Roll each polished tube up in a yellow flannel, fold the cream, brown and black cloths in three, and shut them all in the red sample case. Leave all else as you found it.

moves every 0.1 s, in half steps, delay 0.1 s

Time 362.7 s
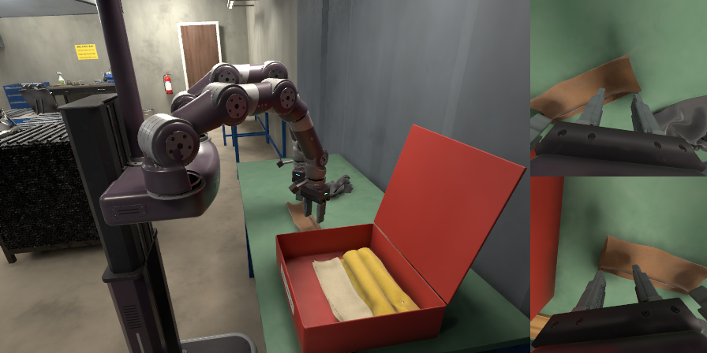C524 R534642479500600500440500580049e501530452 L527642522501600500539500592048e500521515

R492506497500532500500 L490508497501466502500
R492506497500532500500 L490508497502468499500
R492508497500532500500 L490508496502468499500
R491508495500534500500 L490506496500468500500
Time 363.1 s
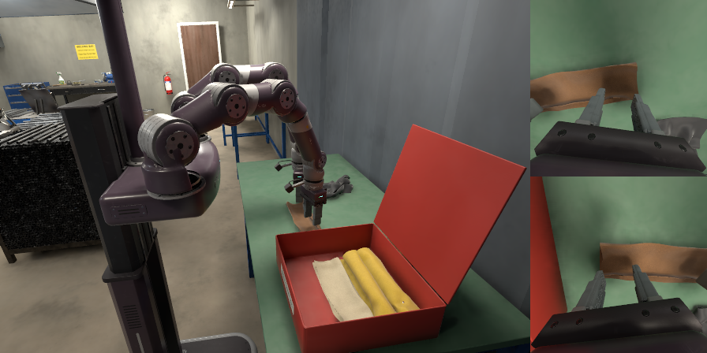C524 R533644478500600500461500592049e501530452 L526644522500600500515500599048e500522515

R491508495500534500500 L490506497500466500500
R494506496500530500500 L490506497500468500500
R495504498500518500500 L495504498500480500500
hold
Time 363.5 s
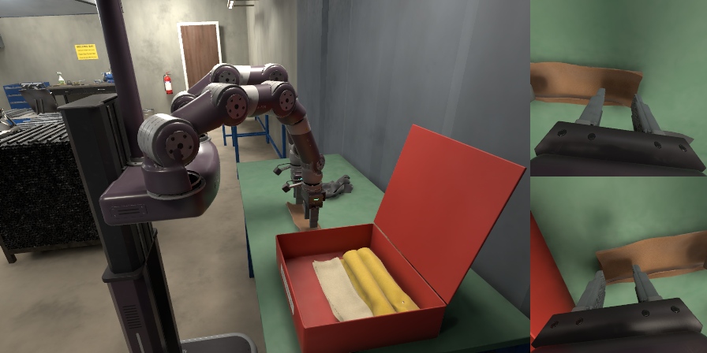C524 R531646478500600500485500599049e501531452 L524646522500600500490500600048e500523515

hold
R499498498500500500500
hold
hold
R497518499 L499518496
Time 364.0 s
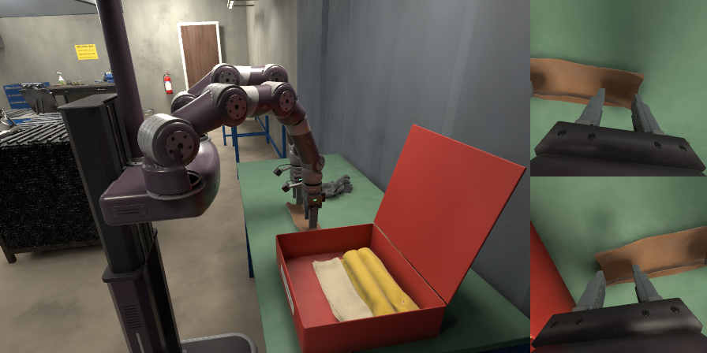C524 R531646478500600500488500599049e501532453 L524646522500600500487500599048e500524515

R498536501 L501534493
R507530501 L509528496
R516512502 L517512500
R520504501 L518504501
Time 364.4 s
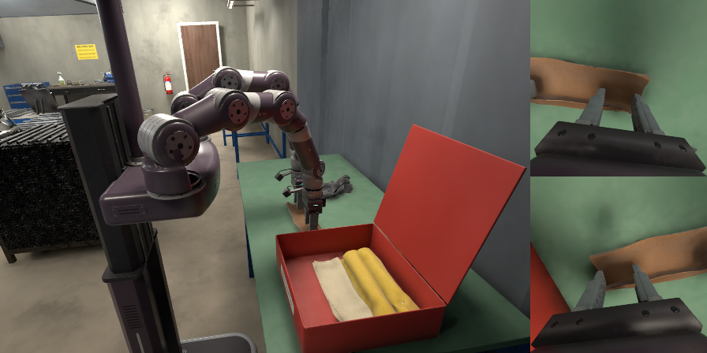C524 R533652479500600500488500599049e501537453 L525652522499600500488500599048e502529515

R519504499 L519502499
R522506500 L520506501
R520510503 L522510502
R516512502 L515512500
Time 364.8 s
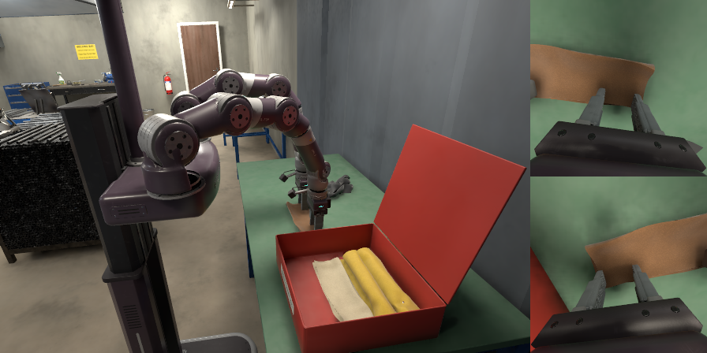C524 R537653479500600500488500599049e503541452 L530653522500600500488500599048e503532514

R506510500 L506510500
R499506496
hold
hold
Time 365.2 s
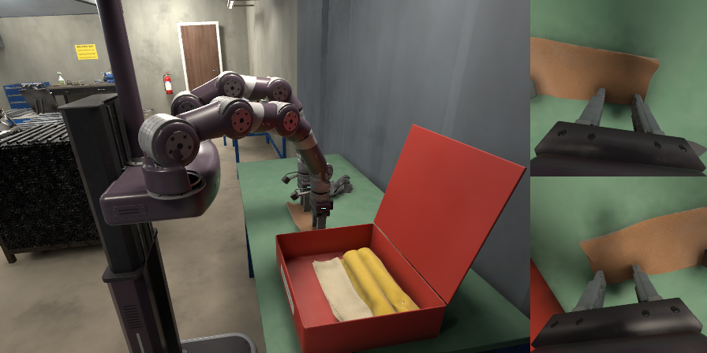C524 R539655479500600500488500599049e503545452 L532655523500600500488500599048e503535514

hold
R499480496 L497480499
R497462497 L497464499
R497468497 L497470499
